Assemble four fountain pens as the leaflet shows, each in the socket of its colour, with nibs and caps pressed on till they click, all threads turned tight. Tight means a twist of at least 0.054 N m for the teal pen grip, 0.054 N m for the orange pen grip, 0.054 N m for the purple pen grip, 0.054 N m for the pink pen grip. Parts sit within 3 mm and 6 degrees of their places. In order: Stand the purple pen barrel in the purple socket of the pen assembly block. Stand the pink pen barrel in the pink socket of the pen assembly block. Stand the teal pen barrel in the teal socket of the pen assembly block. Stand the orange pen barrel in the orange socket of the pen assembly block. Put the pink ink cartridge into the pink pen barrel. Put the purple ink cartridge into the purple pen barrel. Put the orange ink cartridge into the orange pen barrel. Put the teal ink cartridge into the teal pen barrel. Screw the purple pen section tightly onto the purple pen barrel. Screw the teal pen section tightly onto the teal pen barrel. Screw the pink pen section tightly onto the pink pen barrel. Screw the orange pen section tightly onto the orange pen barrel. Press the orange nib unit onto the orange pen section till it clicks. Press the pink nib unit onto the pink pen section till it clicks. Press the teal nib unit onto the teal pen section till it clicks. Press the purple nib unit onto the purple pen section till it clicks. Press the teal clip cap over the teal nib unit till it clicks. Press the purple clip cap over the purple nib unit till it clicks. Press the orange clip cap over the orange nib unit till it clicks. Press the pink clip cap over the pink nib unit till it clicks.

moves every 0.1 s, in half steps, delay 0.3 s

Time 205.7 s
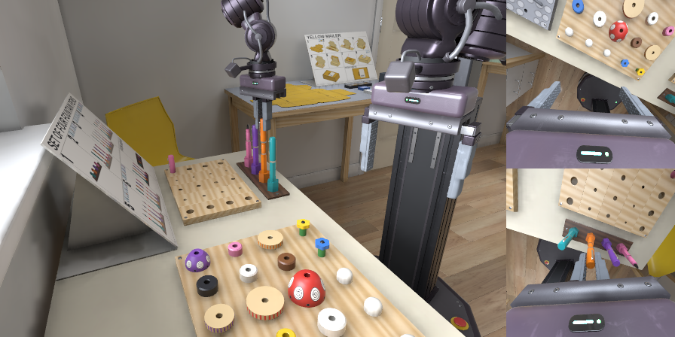C525 R506572450500600500428500570014e492468515 L554560352500600500431500573110e625520403

R504520501
hold
hold
hold
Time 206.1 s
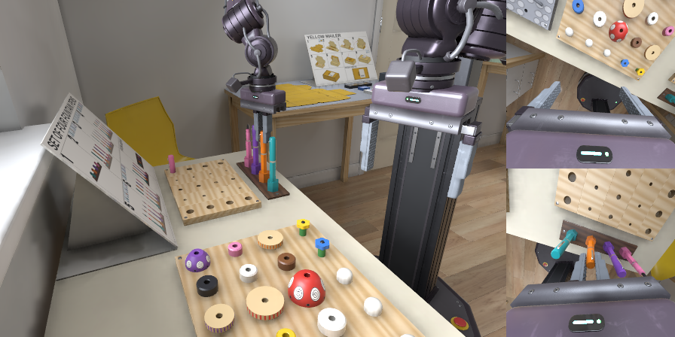C525 R506579450500600500428500570014e493471514 L554560352500600500431500573110e625519403

R503510503
R503502503500500500517
R503500503
hold
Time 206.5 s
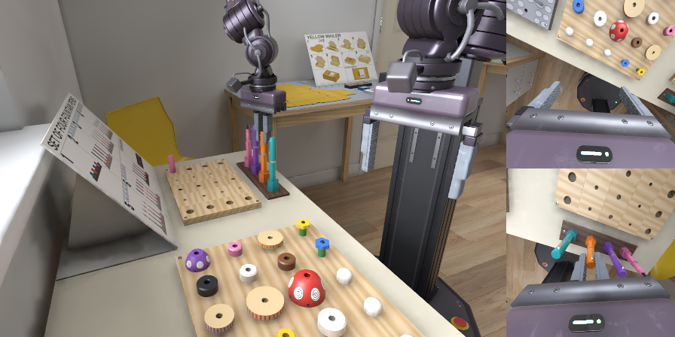C525 R506579450499600500428500570014e493472514 L554560352500600500431500573110e625520402

hold
hold
hold
R502492499
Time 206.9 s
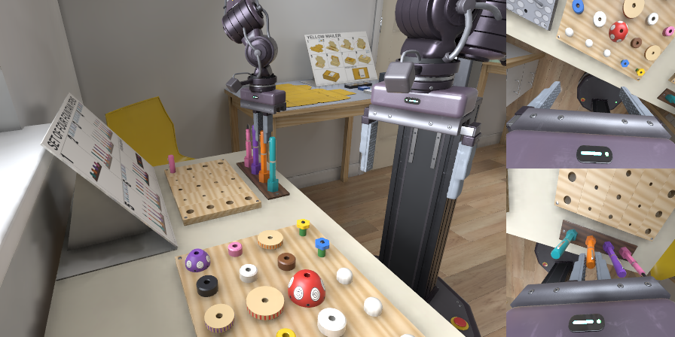C525 R506579450500600500428500569024e493472514 L553560352500600500431500573110e625520403

R502466499
R498440501
R478432506
R452440509
